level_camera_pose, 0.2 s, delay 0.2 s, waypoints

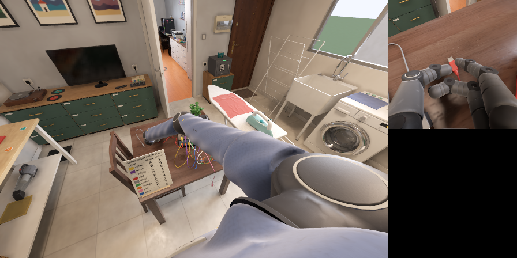R -368 977 917, -7 64 76, 98 18 -6, 0, tips 0 -12 166, 15 14 178, -15 -25 119. Base. Camera 1738, 0 69 72, 100 0 0
R408744479493564576598518494000t500500500i500500500m500500500 B500500500

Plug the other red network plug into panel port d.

R409745480493565576598518493000t500509494i500484494
